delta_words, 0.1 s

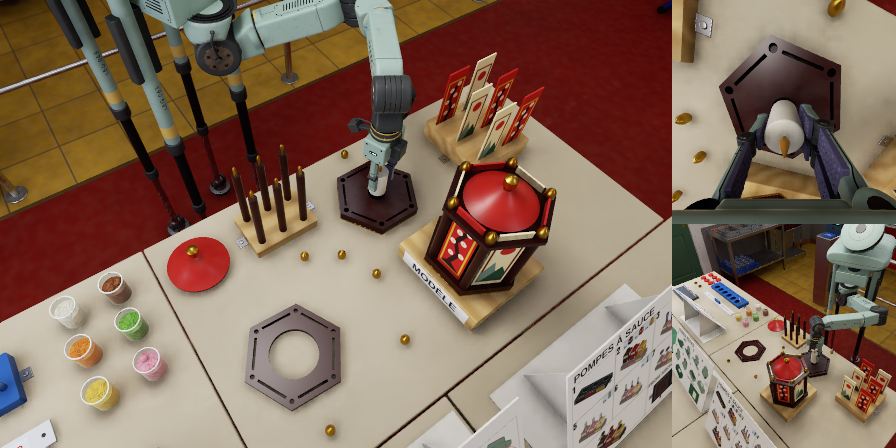R 113 820 668, 0 100 0, 57 0 82, 38. Base. Camera 902, 1 84 55, 100 -2 0

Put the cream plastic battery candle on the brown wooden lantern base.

R down 3 close 9 B500500500
